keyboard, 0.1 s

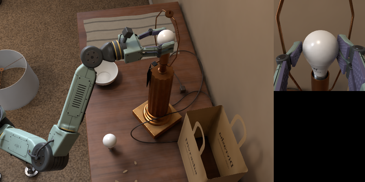R 94 781 686, 95 0 30, 30 0 -95, 62. Camera 1338, 0 85 53, 100 0 0

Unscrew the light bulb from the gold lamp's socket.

> r1 q1 x10
